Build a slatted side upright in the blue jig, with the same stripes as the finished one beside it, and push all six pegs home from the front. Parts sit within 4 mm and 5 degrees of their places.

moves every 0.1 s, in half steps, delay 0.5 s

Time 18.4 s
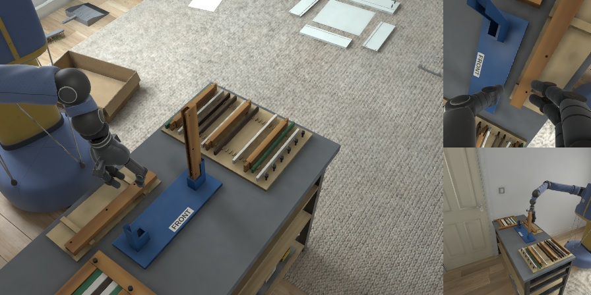C550 R429766441520598503407518532050t500463677i515535678m485536678e305668455

R482512491516514503500
R486508495510510502500e504522498
hold
R498502504502500500500
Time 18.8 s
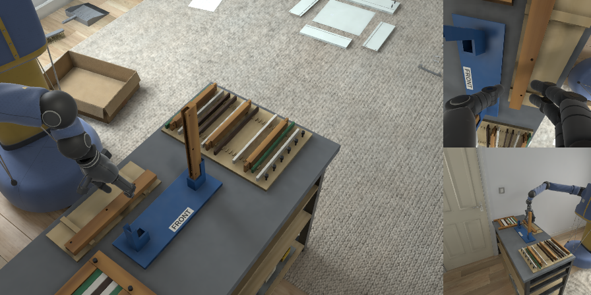C550 R422769436520596519415507552050t500463677i515535678m485536678e300671451

R500500504
hold
hold
R500502504
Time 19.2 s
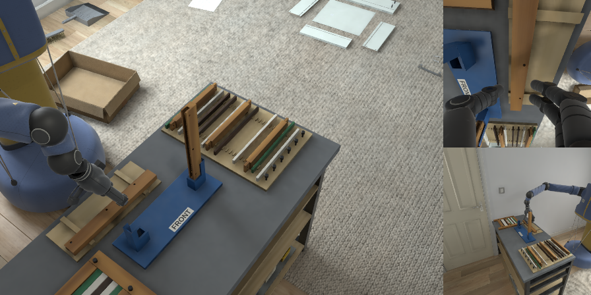C550 R419771434521594527421500561050t500463677i515535678m485536678e296675448

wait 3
R500516506t500501499i500499500
R500532506t500501499
R498544506t500501500
R498544506
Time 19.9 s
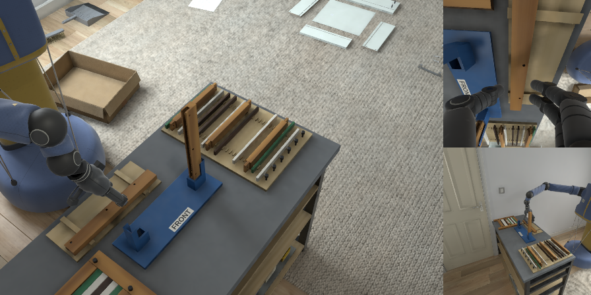C550 R419771434521594527420500561050t500463677i515535678m485536678e296675448

R498540506
R500534504
R500528502
R498520502t500504500i500497500m500497500
